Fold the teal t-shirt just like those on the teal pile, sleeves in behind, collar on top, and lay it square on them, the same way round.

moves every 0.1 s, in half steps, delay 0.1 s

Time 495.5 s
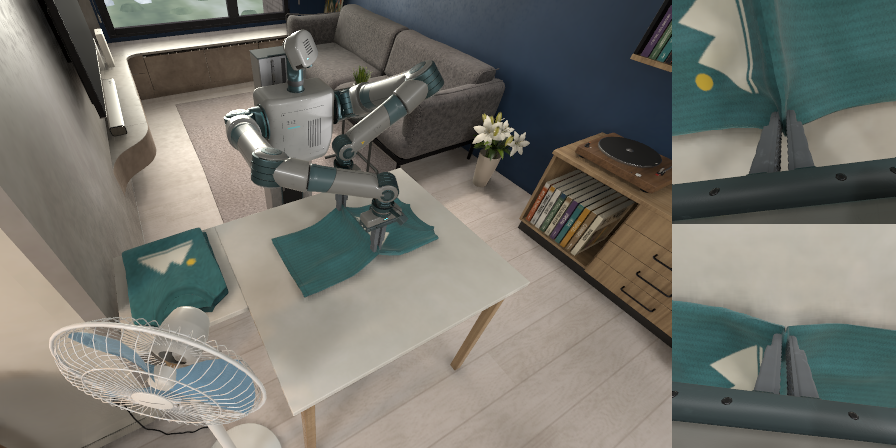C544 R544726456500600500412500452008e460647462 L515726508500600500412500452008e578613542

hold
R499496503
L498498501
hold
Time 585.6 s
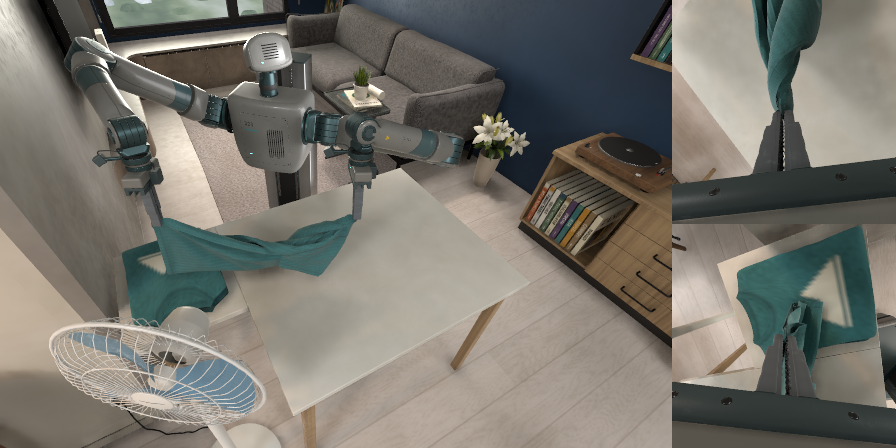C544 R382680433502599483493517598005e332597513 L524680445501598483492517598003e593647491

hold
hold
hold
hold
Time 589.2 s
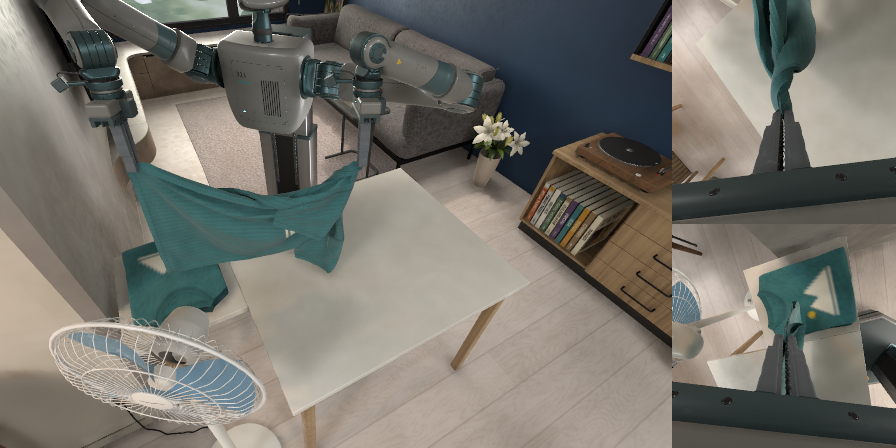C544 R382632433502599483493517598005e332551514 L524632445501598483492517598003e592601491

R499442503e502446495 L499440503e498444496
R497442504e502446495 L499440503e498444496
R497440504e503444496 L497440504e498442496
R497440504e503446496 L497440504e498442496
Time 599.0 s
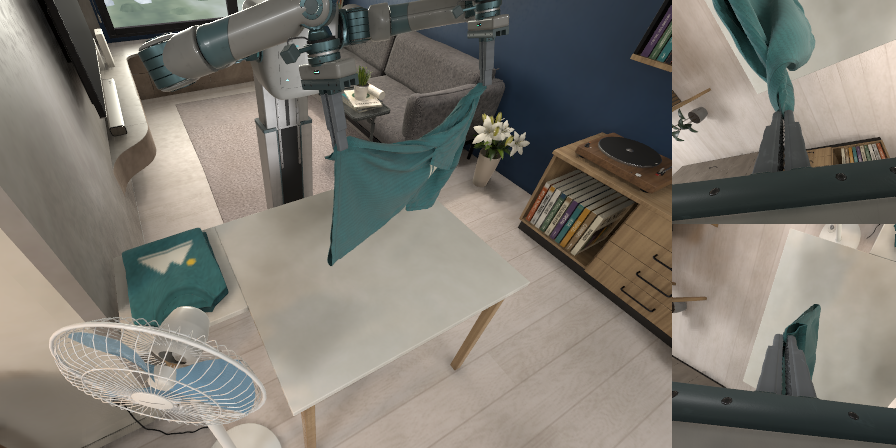C544 R509606419522594475439533572005e416573450 L618606511521594474485529594003e629572606

R496492435489508492500 L523492408497540481500
R496492435489508492500 L523492408497540481500
R498494434489506492500 L523494408497538481500
R498494434489506492500 L524494409499536480500
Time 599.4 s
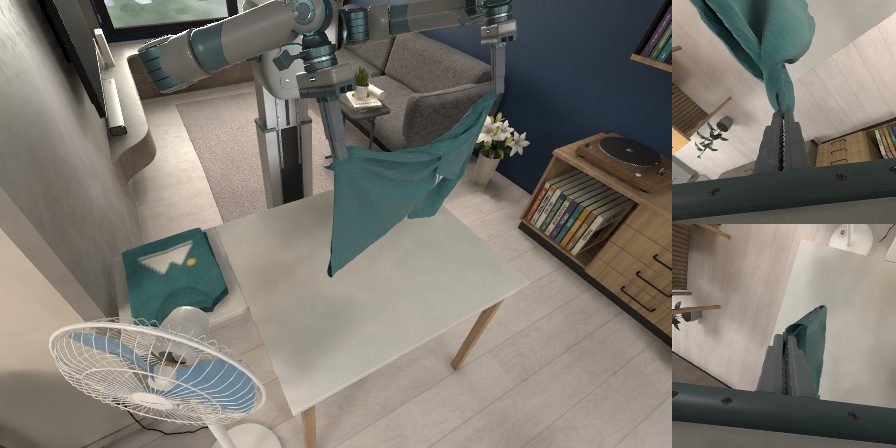C544 R508605408524592469444539573005e415574450 L622605496524592469509530595003e628571596

R500496433487506493500 L524494407499536480500
R500496435487506493500 L525494409498536479500
R500496435487508493500 L525496409498536479500e483498439
R502496434489506492500 L526496410498536479500e481496440
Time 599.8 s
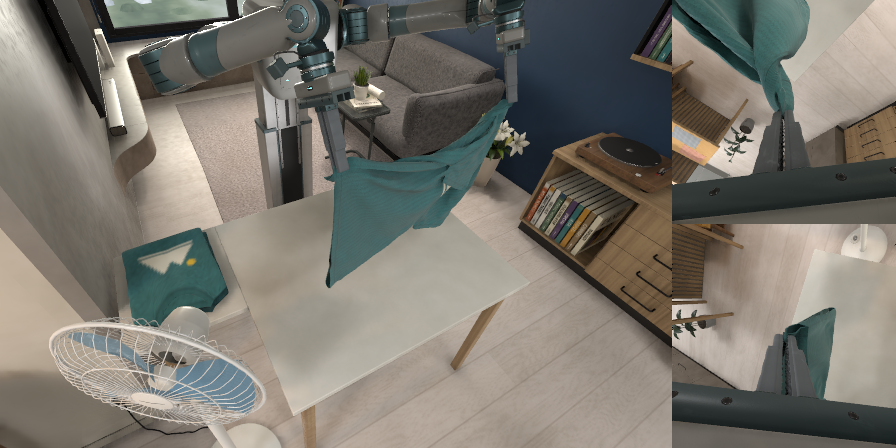C544 R509605397526589463448545572005e416575450 L627605481526590464530528591003e625571586

R502496434489506492500 L524496409498536479500
R503498431489506492500 L524496411497534477500
R503498431487506491500 L524496409497534477500
R503498431487508491500 L526496410497534477500
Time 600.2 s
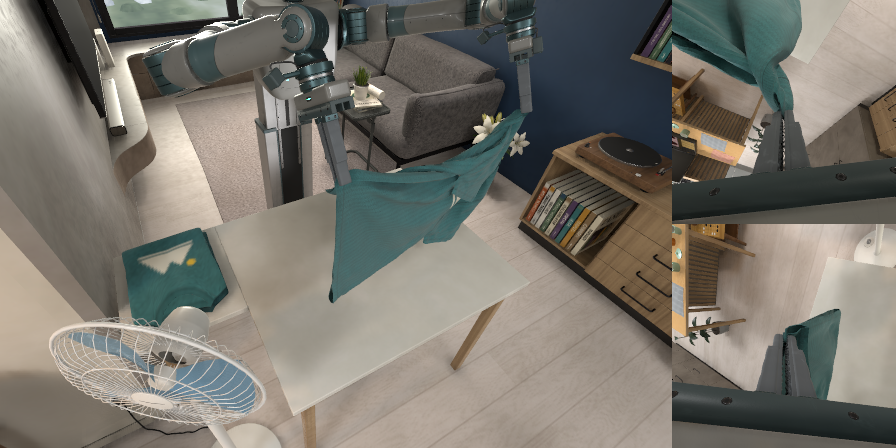C544 R510605386528586458452551572005e417576450 L631605466529586458551523583003e622570577

R506496432487506491500 L526498410497534477500
R506496432487506493500 L526498410497532477500
R508498431487506493500 L526498410497532477500
R508500431487506493500 L526498410497532477500
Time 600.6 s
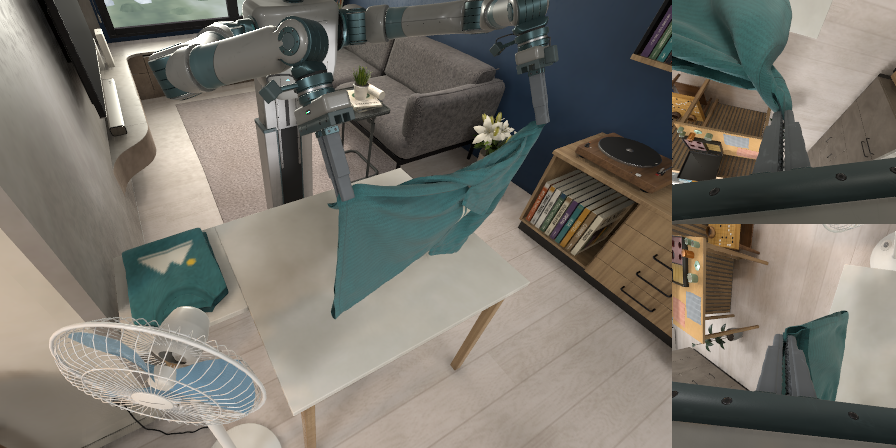C544 R511605375530582452457557570005e420577449 L635605452530583452567517572003e619572568

R508500431487506493500 L527500412496532475500e465504435
R508500431487506493500 L527500412496530475500e461508432
R510500432487506493500 L528500414496530475500e457510430
R510502432487506493500 L528500414496530475500
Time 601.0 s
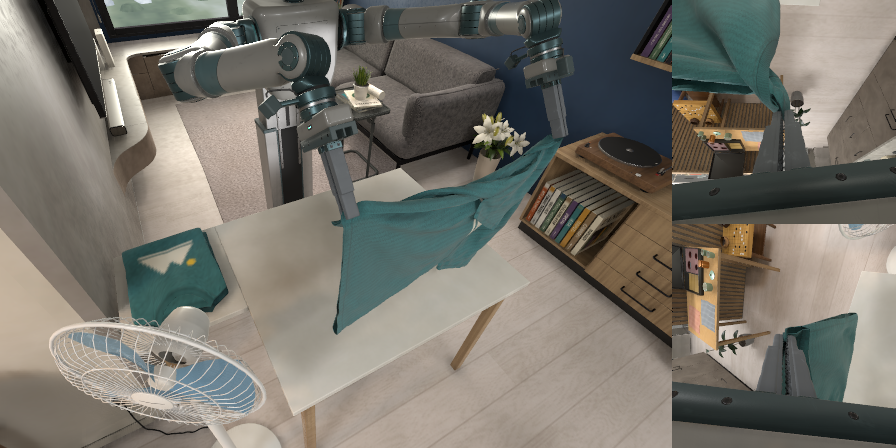C544 R513606364532578446461562568005e425578449 L640606437532578446581508559003e614572558

R511502434487506493500 L525500418496528475500
R508500453 L519500441497520481500
R503498474492502497500 L511498468
hold
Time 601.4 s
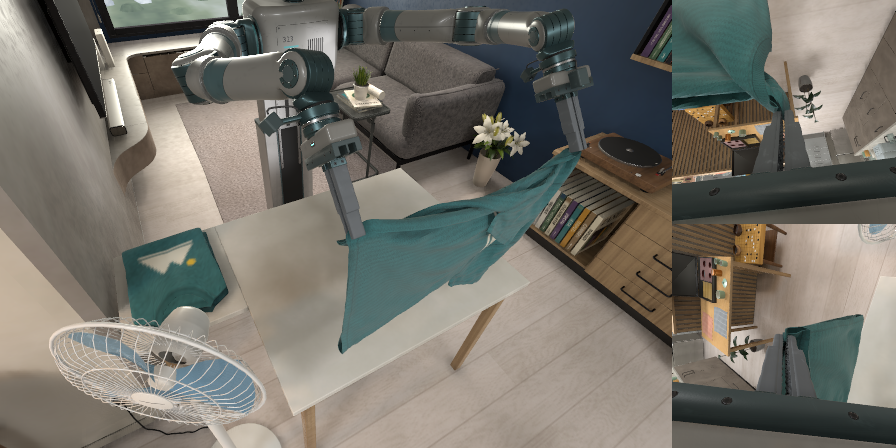C544 R515607353533574441465567565005e431579450 L644606424532574441588499547003e607574548

hold
hold
hold
hold
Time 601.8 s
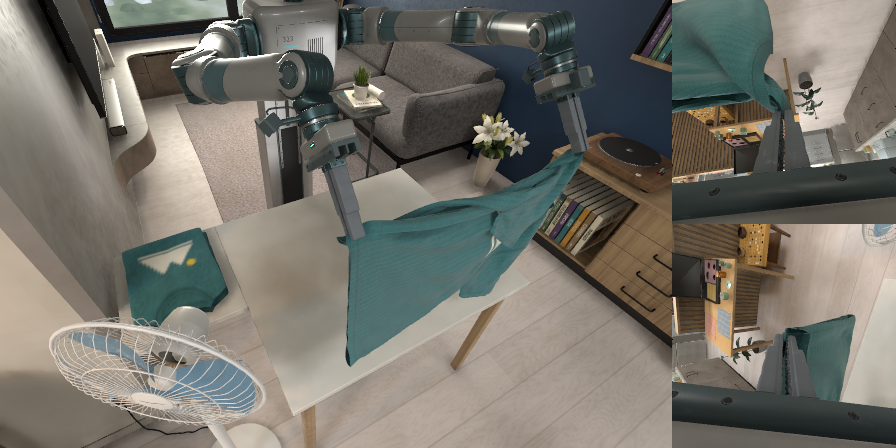C544 R514606353533573440465568564005e431579450 L644606424533573440589498546003e606575547

hold
R502498504 L498498505
L499498507
R501496506
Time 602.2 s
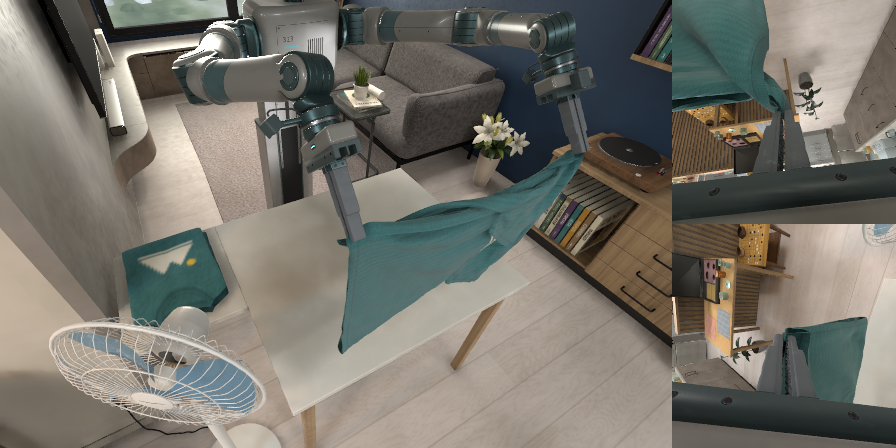C544 R515606353533573440465568564005e431580450 L644606423533573440589498546003e606575547

hold
hold
hold
hold
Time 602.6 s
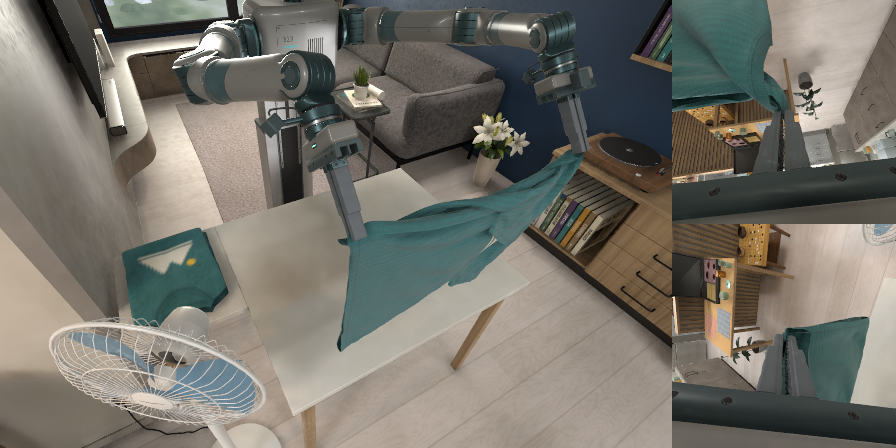C544 R515606353533573440465568564005e432580450 L645606424533573440589498546003e607575547

hold
hold
hold
hold
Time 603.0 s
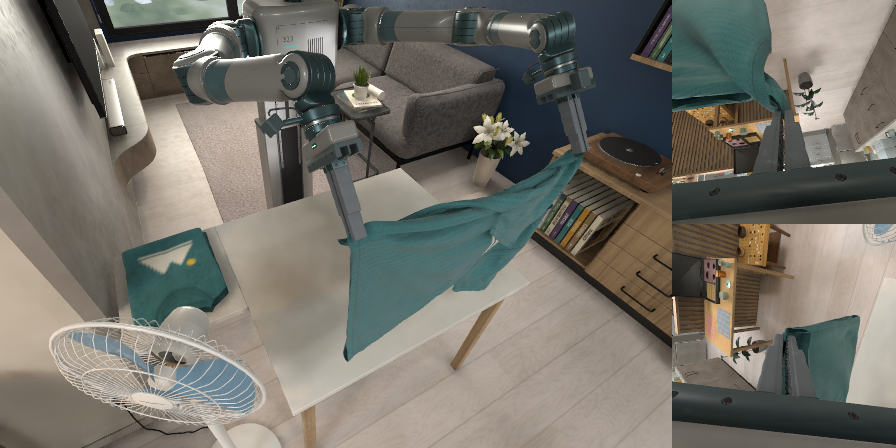C544 R515606353533573440465568564005e432580450 L645606424533573440589498546003e607575547

hold
hold
hold
hold
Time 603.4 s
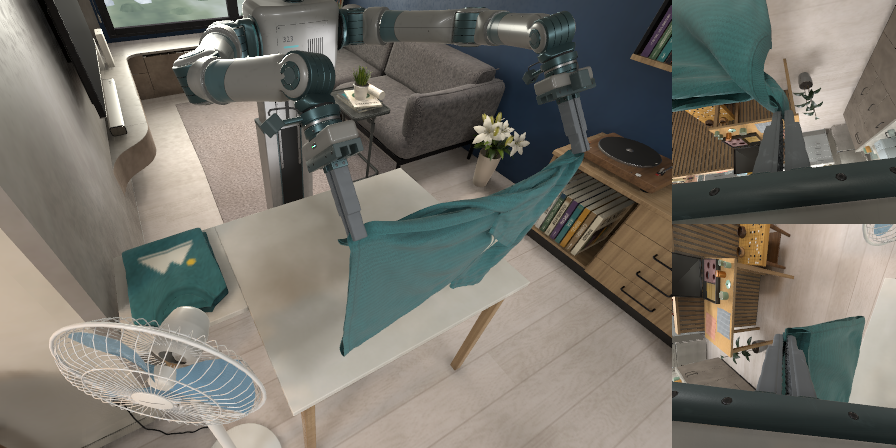C544 R515606353533573440465568564005e432580450 L645606424533573440589498546003e607575547

hold
hold
hold
hold
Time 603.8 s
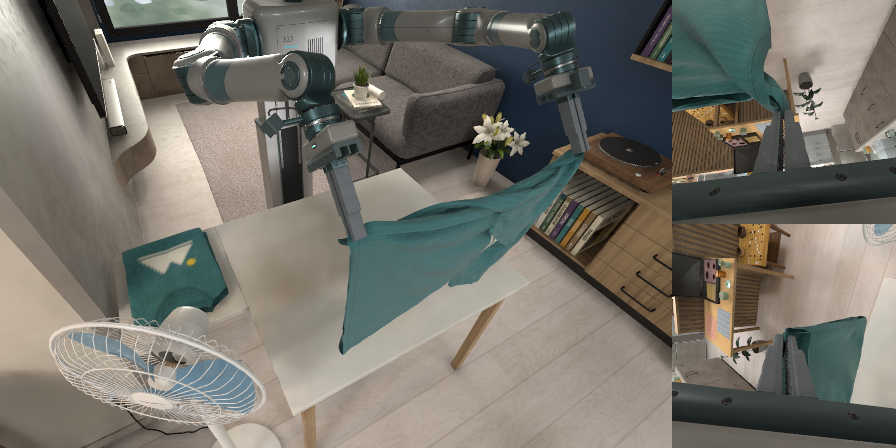C544 R515606353533573440465568564005e432580450 L645606424533573440589498546003e607575547

hold
hold
hold
hold
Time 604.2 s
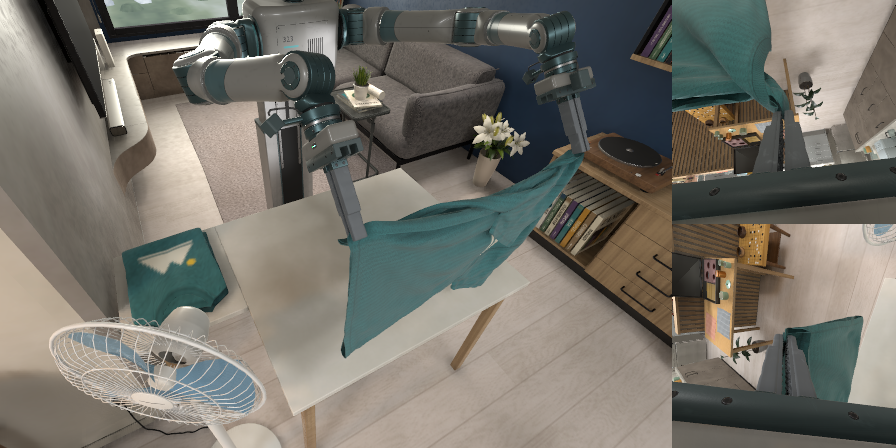C544 R515606353533573440465568564005e432580450 L645606424533573440589498546003e607575547

hold
hold
hold
hold
